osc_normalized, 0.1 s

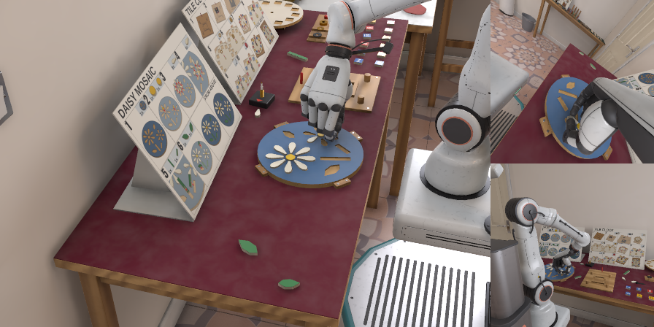R 368 31 22, -1 2 -100, 10 99 2, 0, tips 25 49 155, 26 79 157, 9 62 97, -14 58 86, -30 57 78. Base. Camera 140 1365 969, 26 -75 -61, -95 -31 -3

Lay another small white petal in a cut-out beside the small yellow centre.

[0.001, -0.001, -0.006, 0.049, 0.010, 0.049, 1.00, 0.000, 0.000, 0.000, 0.000, 0.000, 0.000, 0.000, 0.000, 0.000, 0.000, 0.000, 0.000, 0.000, 0.000, 0.000, 0.000, 0.000, 0.000]
